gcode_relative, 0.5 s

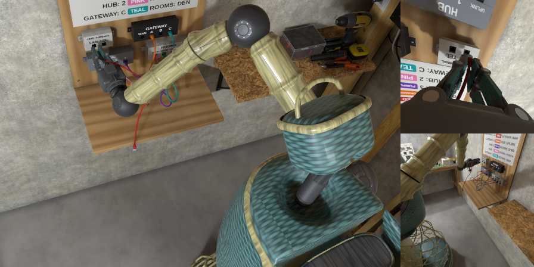R 862 235 1162, 100 4 5, -4 100 1, 12. Base. Camera -175 522 2260, 45 -35 -82, -46 -88 12

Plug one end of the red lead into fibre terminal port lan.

G91 G1 X16.8 Y-3.9 Z-1.0 A-1.4 B-0.6 C0.0 S0.0
